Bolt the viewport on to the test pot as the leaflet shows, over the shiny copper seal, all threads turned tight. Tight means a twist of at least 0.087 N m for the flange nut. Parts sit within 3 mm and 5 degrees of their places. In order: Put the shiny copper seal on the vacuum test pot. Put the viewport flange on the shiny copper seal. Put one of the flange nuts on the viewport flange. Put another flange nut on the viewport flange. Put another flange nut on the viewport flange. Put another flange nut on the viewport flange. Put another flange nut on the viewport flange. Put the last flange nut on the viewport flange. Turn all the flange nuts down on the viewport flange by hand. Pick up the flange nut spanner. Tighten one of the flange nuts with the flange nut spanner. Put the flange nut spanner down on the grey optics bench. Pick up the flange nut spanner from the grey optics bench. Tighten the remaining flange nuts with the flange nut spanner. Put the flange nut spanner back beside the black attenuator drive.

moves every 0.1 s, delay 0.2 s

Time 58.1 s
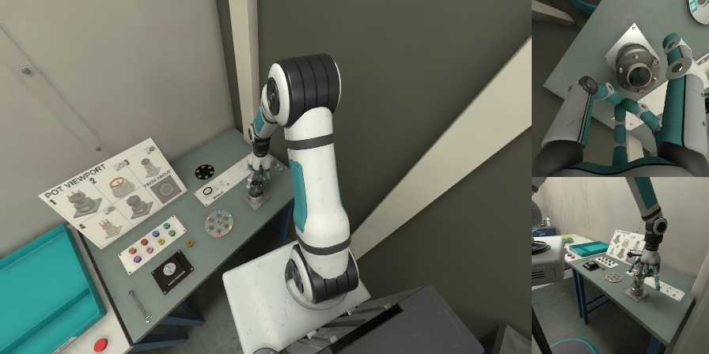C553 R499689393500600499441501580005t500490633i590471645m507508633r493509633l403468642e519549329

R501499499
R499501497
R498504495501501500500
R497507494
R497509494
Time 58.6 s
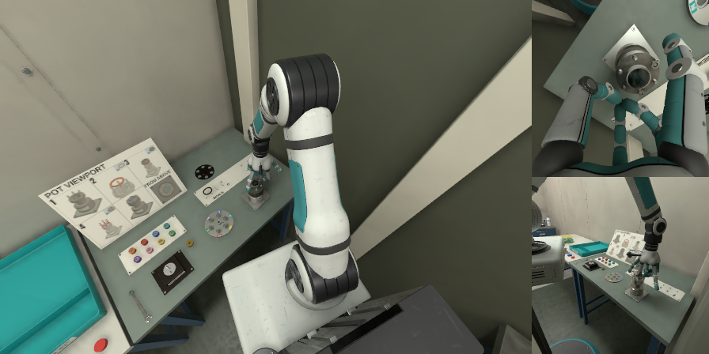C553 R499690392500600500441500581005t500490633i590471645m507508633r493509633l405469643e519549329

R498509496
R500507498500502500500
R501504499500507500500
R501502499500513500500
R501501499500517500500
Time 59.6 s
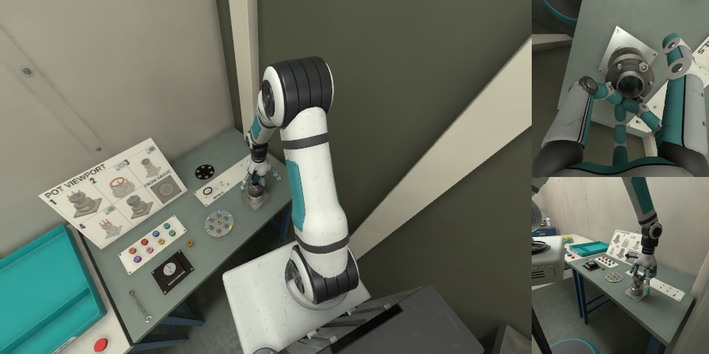C553 R498694391500600500471500596005t500490633i590471645m507508633r494509633l405469643e517550331

hold
R501499500
Rm492493491r507493493
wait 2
Rt500507494m493494493r506494494l496498497
R501500499t500503498m497497497r502497498l498499499
R502500499t500499500m500501500r500501500l499500500
hold
Rt500499500m501501500r499501500
R501500499t500498500m501501500r499501500
Rt500497500i504499498m502503500r498502500l496498497
Rt500495500i509497495m503505500r498504500l492497495
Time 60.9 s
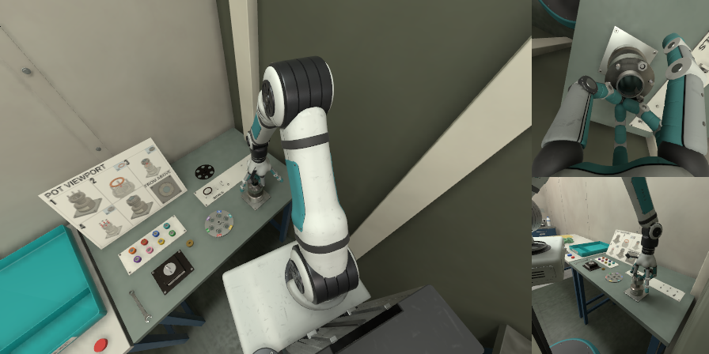C553 R498694390500600500472500596007t500489633i590471645m508509633r493510633l406470644e517550331

Ri513496492m502504500r498503500l488496491
Ri513496492l485495489
Ri512496492m500501500
Ri510497493l492498494
Ri506498494l496499497
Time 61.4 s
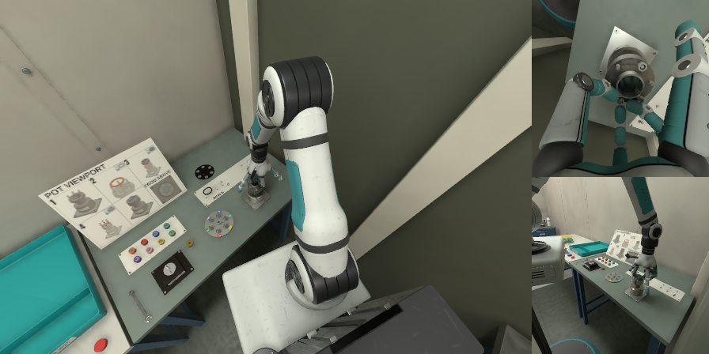C553 R498694390500600500472500596017t500483633i604466637m510513633r491513633l396466637e517551331

R501498500l496499496
R501496500i504499496l496498496
R501490499i504499496
R501484499500501500500
R501477501500502500500l496499496
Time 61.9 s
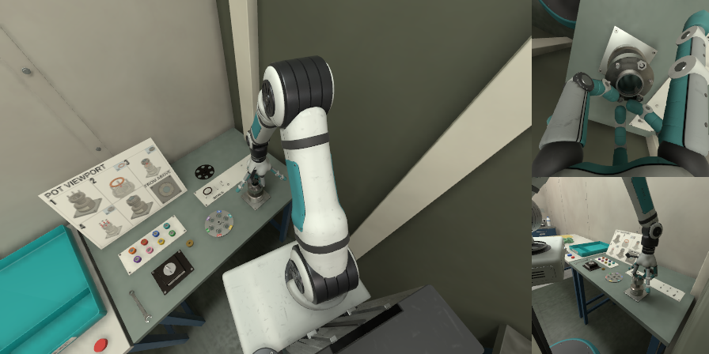C553 R498693390500600500472500596017t500483633i609465632m510513633r490513633l391465633e517550331

R501472505500505500500l497499497
R502484516499514500500
R502503527499524500500
R501520537498531500500
R501528542498535501500
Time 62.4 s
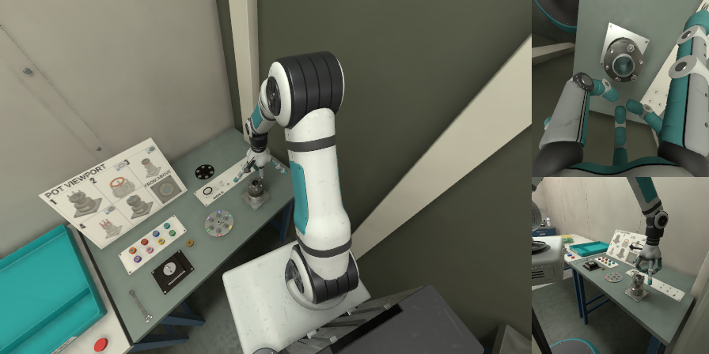C553 R498684396500600499488501599017t500483633i609465632m510513633r490513633l389464631e519547327

R502531543499537501500
R502531542500538501500
R502531542500538501500
R502532542499537501500
R502532542500536501500
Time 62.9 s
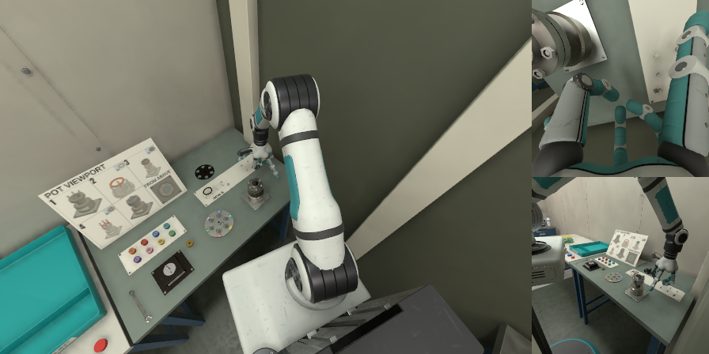C553 R498700418498600496553504585017t500483633i609465632m510513633r490513633l389464630e518565346

R502530539500535501500
R501523529501526501500
R501516518501516501500
R501507508501508501500
R501502502
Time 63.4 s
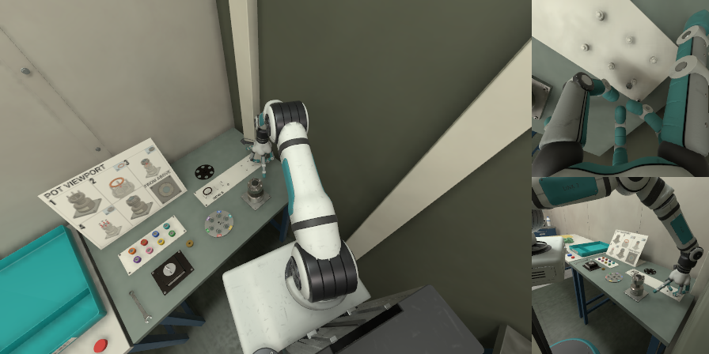C553 R499715437494600497591507541017t500483633i609465632m510513633r490513633l389464630e518589359

hold
R500499499
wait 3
R499499499
hold
hold
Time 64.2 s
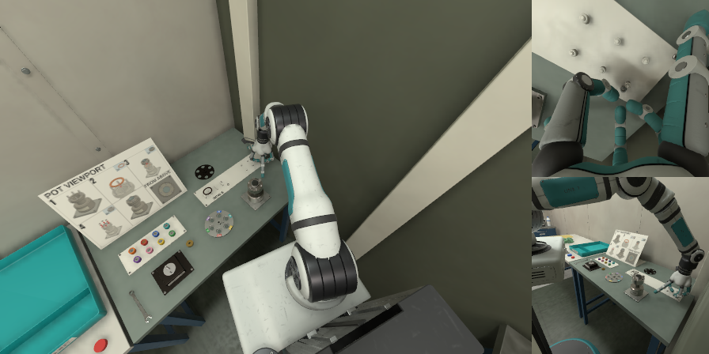C553 R499717439493600498593507537017t500483633i609465632m510513633r490513633l389464630e519592361

hold
R500501501
R499503502
R498506502
R498509502
R499510502
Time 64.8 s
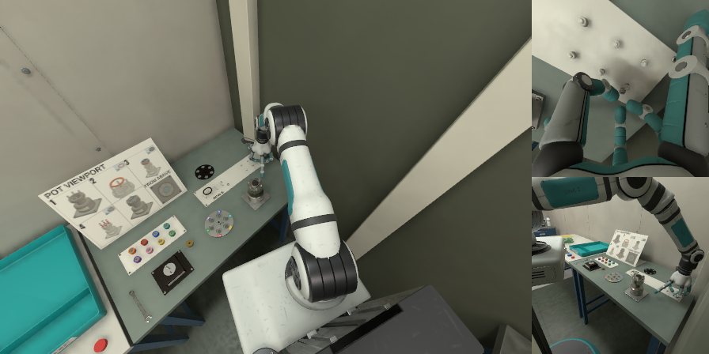C553 R498718440493600498593507537017t500483633i609465632m510513633r490513633l389464630e518594362

R500509500
R500505500
hold
R501501499
hold
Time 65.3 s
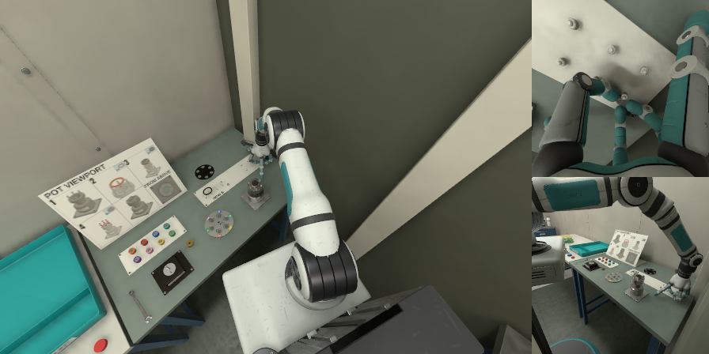C553 R497722441493600498593507537017t500483633i609465632m510513632r490513632l389464630e517598363

hold
Rt500502500m499499501r501499501l499500499
Rt500505500m497497501r503497501
Rt500505500r503497500
Rt500505500m497496500r503496500
Rt500505500m497496500r503496500
Rt500500499m497496500r500501500
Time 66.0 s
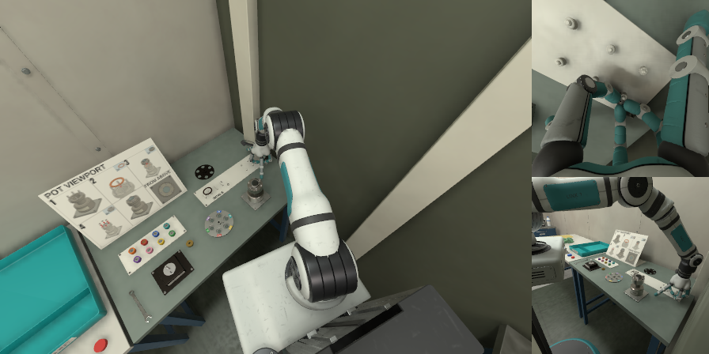C553 R497722441494600498593507537008t500488633i609465632m507510632r493510632l390464632e517598363

Rt500502498m499499499r501499499
Rt500504496i502499498m498498497r502497497l499500499
Ri500500499l501500500
Rt500504498i499500500l501500501
hold
